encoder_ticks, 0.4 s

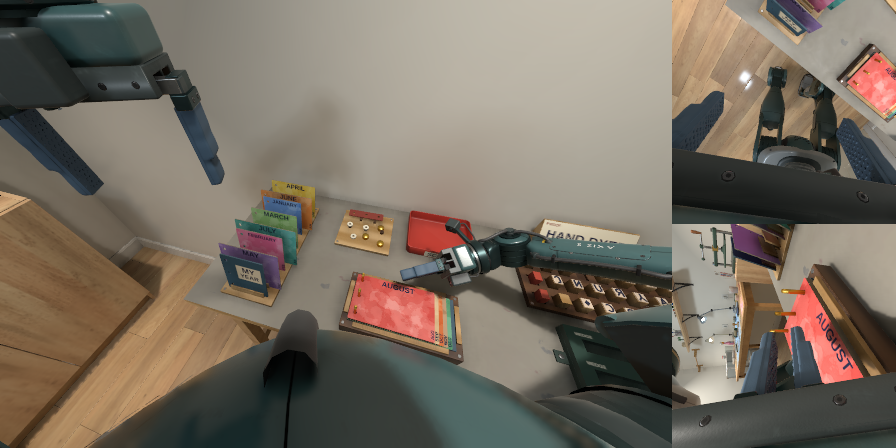R joints 64 79 -101 110 -17 46 -48, 338 -198 101, 5 94 -34, 35 -33 -88, 15. L joints 139 42 -100 114 -47 97 -109, 321 145 400, 0 0 -100, 0 -100 0, 110. Torso joints 400. Base. Head -8 47. Camera 109 -11 528, 68 -10 -73, -14 -99 0
2777,2948,894,3300,1858,2574,1506,15,3631,2523,910,3341,1508,3152,812,110,400,0,0,2048,1956,2578

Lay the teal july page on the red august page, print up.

2795,2838,927,3332,1764,2397,1474,15,3631,2523,910,3341,1508,3152,812,110,400,0,0,2048,1956,2578
